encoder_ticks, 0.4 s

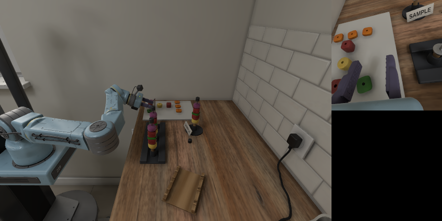R joints 22 87 95 126 73 -129 139, 589 211 82, 93 1 -36, 2 -100 1, 44. Torso joints 499. Camera 668 -561 503, 0 87 -50, 100 0 1
2296,3036,3128,3476,2882,578,3627,44,499

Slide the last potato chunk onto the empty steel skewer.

2209,3038,3187,3334,2993,694,3471,44,498
